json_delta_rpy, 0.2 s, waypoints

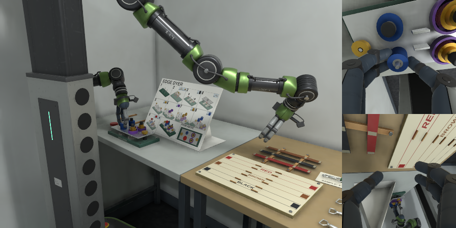R 301 -668 115, -29 48 -83, -95 -22 21, 51, tips 0 -35 145, 12 33 146, -12 33 147. L 214 3 71, 1 3 -100, -46 -89 -3, 23, tips 0 20 145, 12 -19 146, -12 -20 146. Base. Camera -750 -937 500, 80 54 -28, 56 -83 -1

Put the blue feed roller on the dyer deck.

{"right": {"position": {"x": 0.0, "y": 0.1, "z": 0.1}, "grip": 0.41, "thumb": {"thumb_x": 0.0, "thumb_y": 0.3, "thumb_z": 0.1}, "index": {"index_x": 0.0, "index_y": 0.1, "index_z": 0.0}, "middle": {"middle_x": 0.0, "middle_y": -0.6, "middle_z": 0.0}}, "left": {"position": {"x": 0.1, "y": -0.2, "z": 0.5}, "grip": 0.21, "thumb": {"thumb_x": 0.0, "thumb_y": 2.2, "thumb_z": 0.1}, "index": {"index_x": 0.0, "index_y": -2.3, "index_z": 0.1}, "middle": {"middle_x": 0.0, "middle_y": -2.3, "middle_z": 0.1}}, "base": {"forward": 0.2, "left": 0.0, "turn_left": 0.0}}
